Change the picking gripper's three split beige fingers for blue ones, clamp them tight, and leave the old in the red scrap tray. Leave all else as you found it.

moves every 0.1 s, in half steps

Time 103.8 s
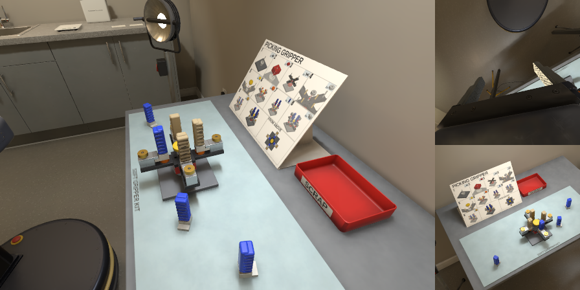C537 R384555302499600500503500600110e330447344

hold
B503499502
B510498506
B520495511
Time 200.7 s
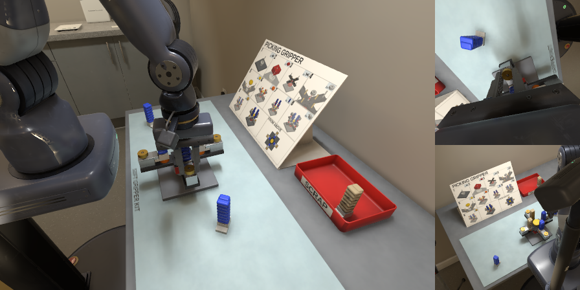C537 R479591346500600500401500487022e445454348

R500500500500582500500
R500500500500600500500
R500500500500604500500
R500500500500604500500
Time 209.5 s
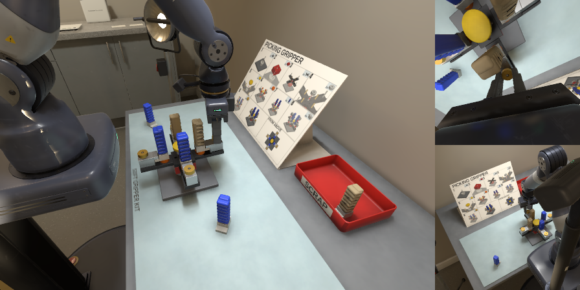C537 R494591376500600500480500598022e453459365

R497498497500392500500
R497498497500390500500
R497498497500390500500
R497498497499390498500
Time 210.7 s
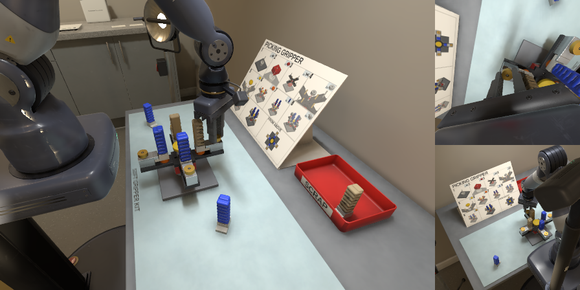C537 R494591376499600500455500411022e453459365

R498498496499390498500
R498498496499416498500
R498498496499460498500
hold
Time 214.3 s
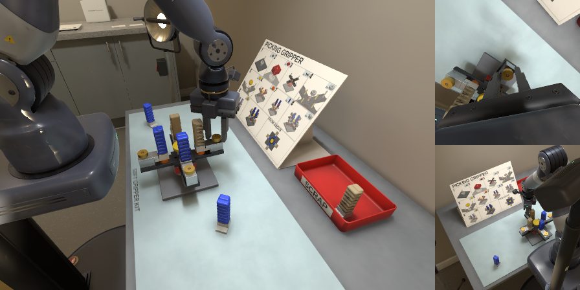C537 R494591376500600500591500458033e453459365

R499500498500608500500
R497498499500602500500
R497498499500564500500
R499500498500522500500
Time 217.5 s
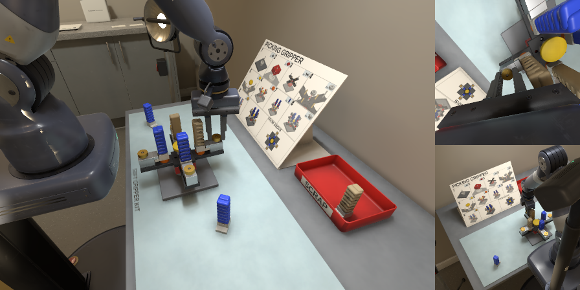C537 R494591376500600501400500492024e452459365

R499500498499392498500
R499500498499392498500
R499500498499390498500
R499500498499392498500
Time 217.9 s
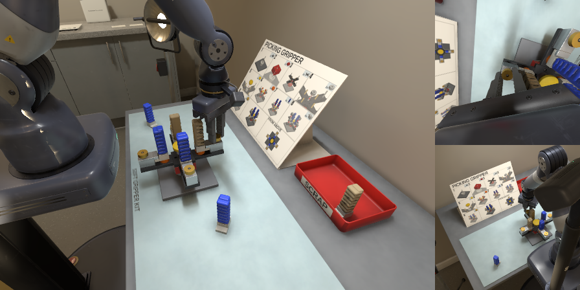C537 R494591376500600500445500416024e452459365

R499500498499390498500
R499500498500398500500
R499500498500436500500
R499500498500478500500
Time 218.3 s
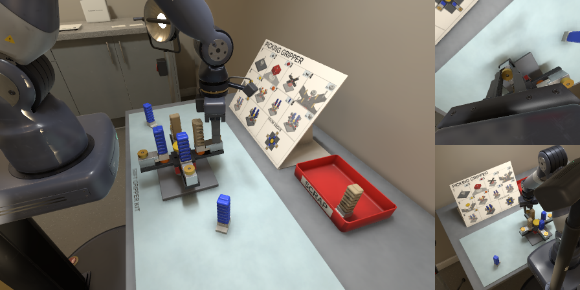C537 R494591376500600500501500400024e452459365

hold
hold
R499500498500500500510
hold
hold
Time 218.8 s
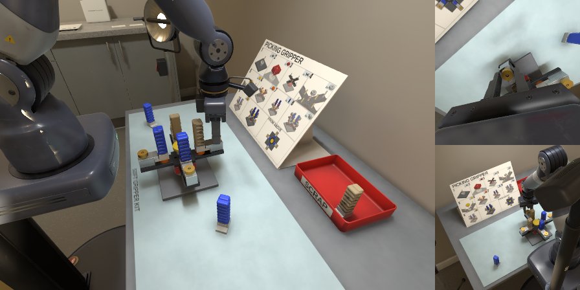C537 R494591376499600500502500400034e452459365

hold
R498498501502508499500
R498498501502546499500
R499498498500586500500
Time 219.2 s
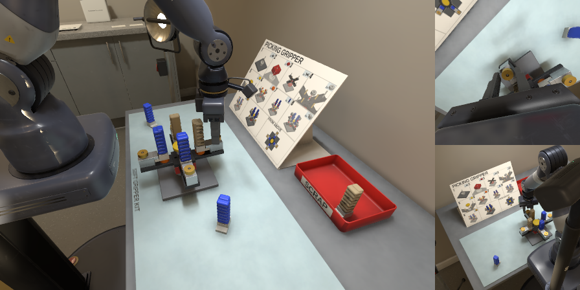C537 R494591376500600501487501401034e452459364

R499500498500604500500
R499500498500610500500
R499498498501608502500
R500498500501610502500
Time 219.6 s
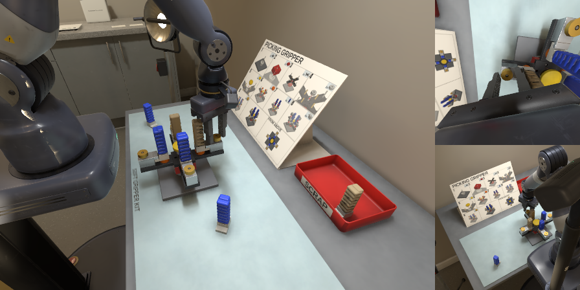C537 R494591376500600501419500441034e452459364

R500500500500608500500
R497500499500610500500
R497500499501608502500
R500498500501608502500
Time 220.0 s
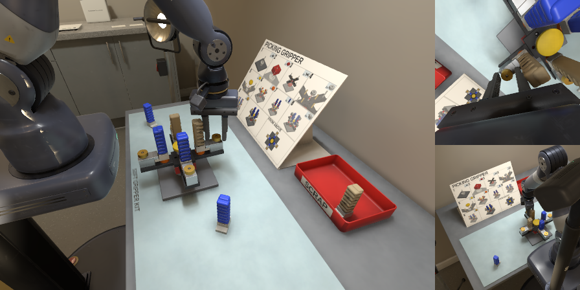C537 R494591376500600500400500508034e452459365

R500498500500608500500
R499500498500610500500
R499500498500610500500
R499500498501610502500
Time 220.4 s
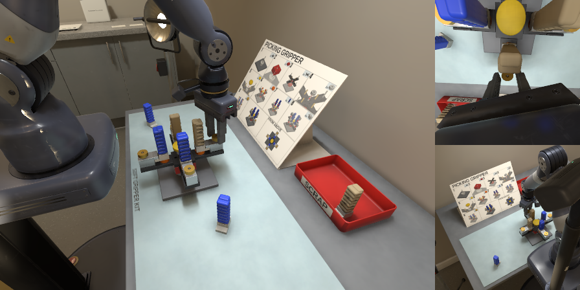C537 R494591376500600500447500585034e452459365

R499498498501610502500
R499498498500610500500
R500498500500610500500
R498500501500608500500
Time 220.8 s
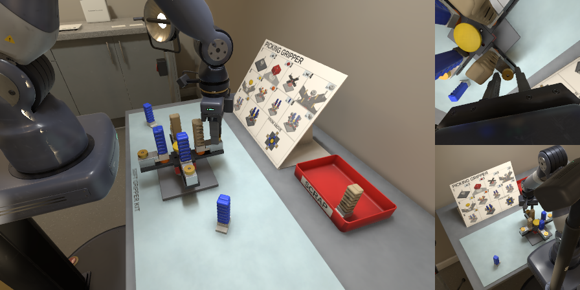C537 R494590376500600500526500597034e452459365

R499500498500608500500
R499500498502608499500
R499498498502610499500
R497498499500610500500
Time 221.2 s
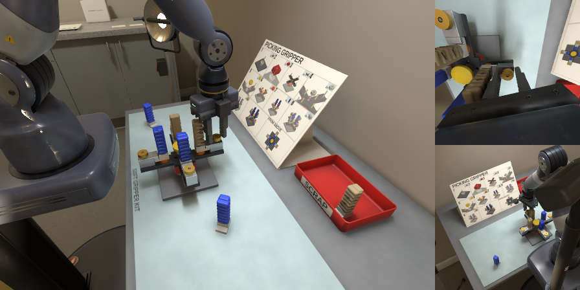C537 R494591376500600500588500547034e452459364

R498500501501608502500
R500500500501608502500
R499500498500608500500
R499498498500608500500
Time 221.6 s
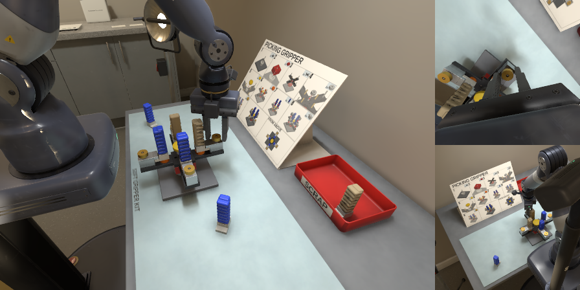C537 R494591376500600500595500468034e452459365

R499498498500610500500
R499500498500600500500
R497500499500564500500
hold
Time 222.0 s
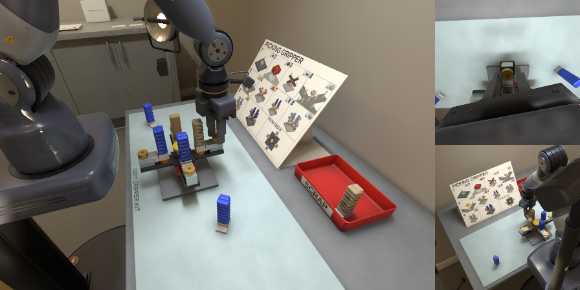C537 R494591376500600500553500415034e452459365

R500498500
R500498500500500500467
hold
R499500498
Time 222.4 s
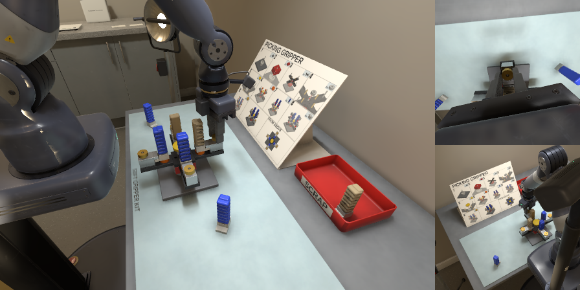C537 R494590376500600500551500414024e452459365

hold
R499500498500492500500
R499500498500454500500
R499500498500412500500
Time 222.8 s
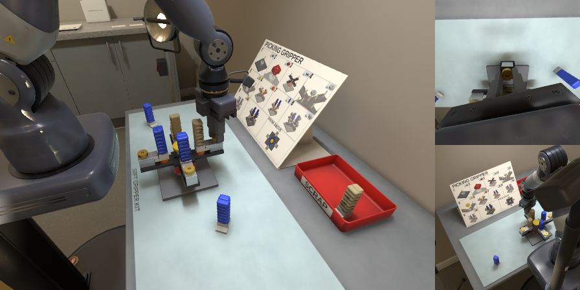C537 R494590376500600500563500422024e452459365

R499500498500394500500
R497500499499392498500
R497500499499390498500
R497500499500392500500
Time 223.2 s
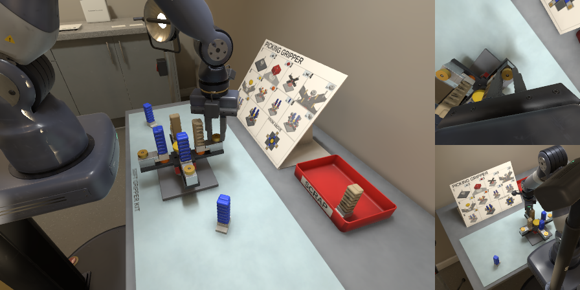C537 R494590376500600500600500492024e452459365

R497500499500392500500
R497500499500390500500
R497500499500390500500
R497500499500390500500
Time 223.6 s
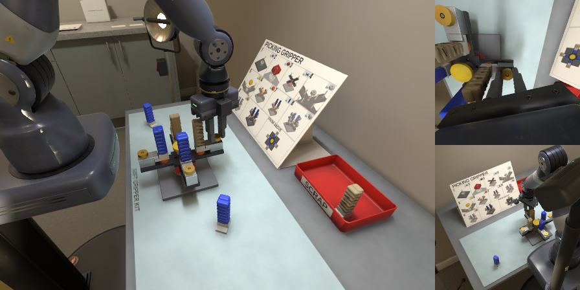C537 R494590376500600500574500568024e452459365

R497500499500390500500
R497500499500390500500
R497500499499392498500
R497500499499392498500
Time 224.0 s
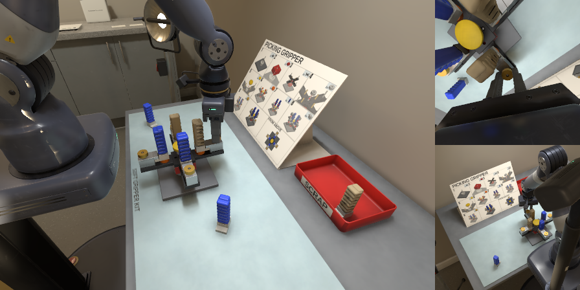C537 R494590376500600500510500599024e452459365

R497500499500392500500
R497500499500392500500
R497500499500390500500
R497500499500390500500
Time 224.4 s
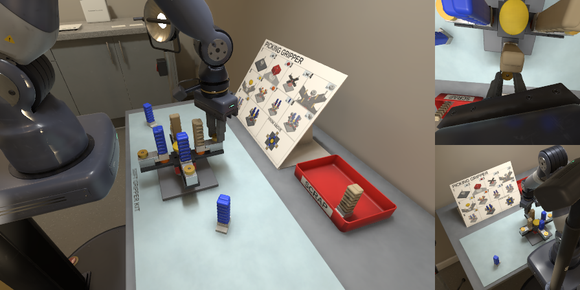C537 R494590376500600501427500568024e452459364

R497500499499392498500
R497500499499390498500
R497500499499390498500
R497500499499392498500
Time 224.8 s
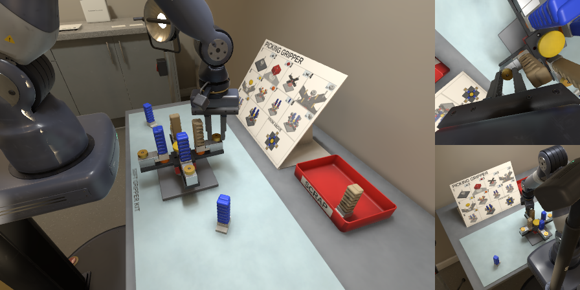C537 R494590376500600501400500493024e452459364

R499500498499390498500
R499500498499390498500
R499500498499392498500
R499500498499392498500
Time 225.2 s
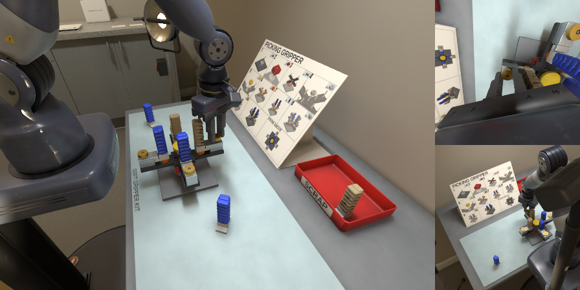C537 R494590376500600500438500422024e452459365

R499500498499392498500
R499500498500398500500
R499500498500438500500
hold
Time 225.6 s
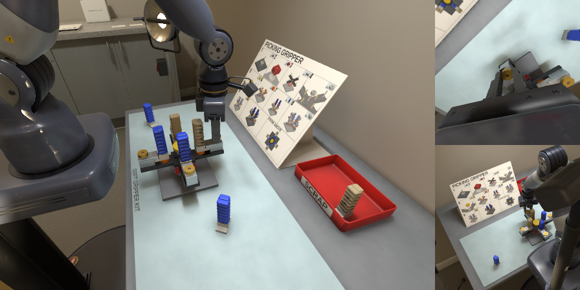C537 R494590376500600500500500400024e452459365

R499500498500496500500
hold
hold
R499500498500500500510
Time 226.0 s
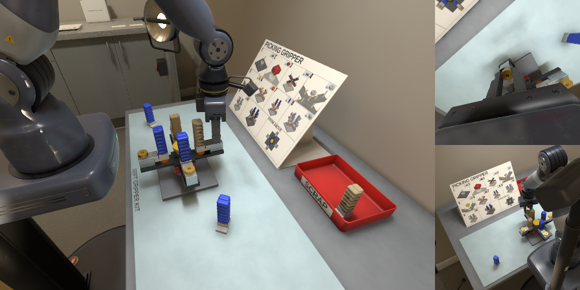C537 R494590376500600500502500400024e452459365

hold
hold
hold
R500498500500508500500
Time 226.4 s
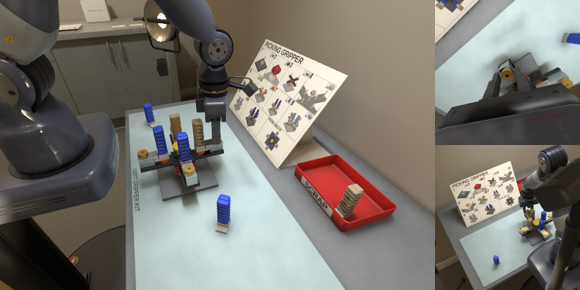C537 R494590376500600500502500400034e452459365

R500498500500546500500
R497500499500588500500
R497500499500604500500
R499498498500608500500
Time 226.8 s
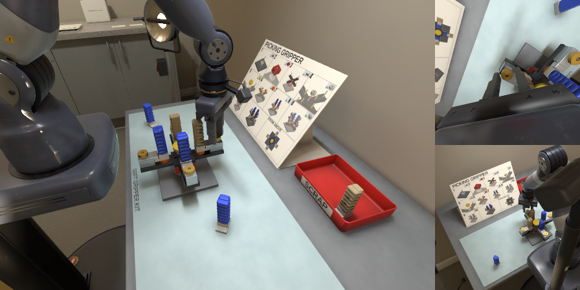C537 R494590376500600500450500413034e452459365

R500498500500610500500
R500500500500608500500
R499500498500608500500
R499498498502610499500
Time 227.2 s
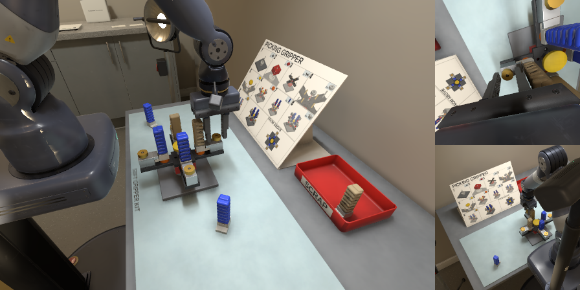C537 R494590376500600500405500467034e452459365

R499498498502610499500
R497500499501608502500
R498500501501608502500
R500500500500610500500
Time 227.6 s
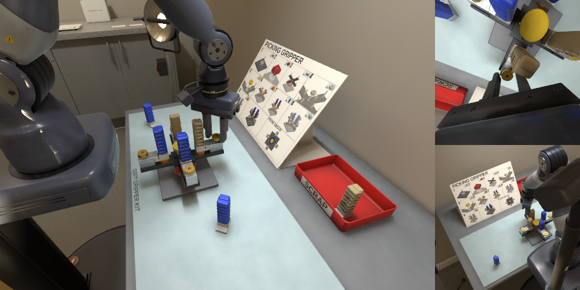C537 R494590376500600500418500557034e452459365

R499498498500608500500
R499498498501608502500
R499500498501610502500
R499500498500608500500
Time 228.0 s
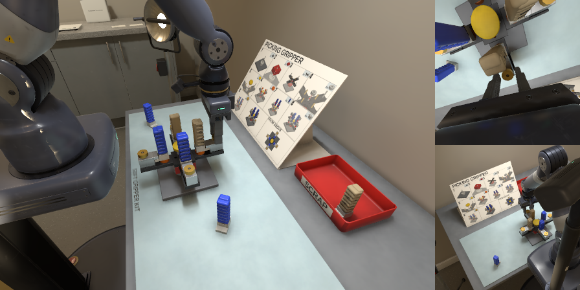C537 R494590376499600500485500599034e452459365

R499500498500608500500
R498498501500608500500
R500498500500610500500
R499498498502610499500
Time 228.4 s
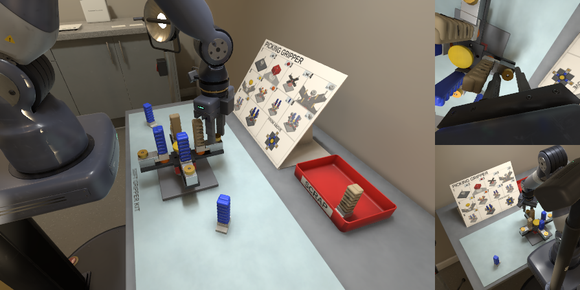C537 R494590376500600500553500585034e452459365

R499500498502610499500
R497500499500608500500
R498500501501608502500
R500500500501610502500
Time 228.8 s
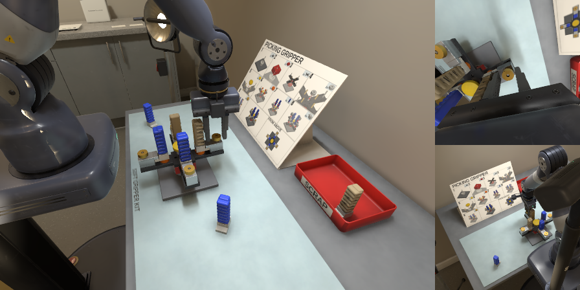C537 R494590376500600500600500508034e452459365

R499498498500608500500
R499498498500608500500
R499498498500610500500
R499500498500602500500
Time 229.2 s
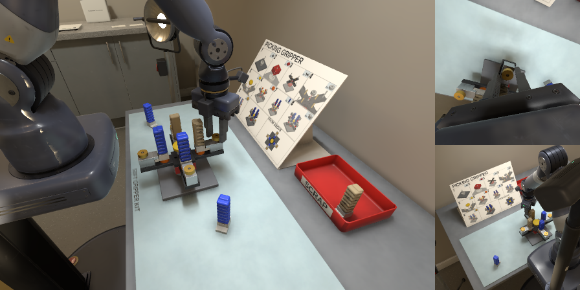C537 R494590376500600500573500432034e452459364

R500500500500562500500
R500500500500522500500
R497500499500504500500
R497498499500500500467
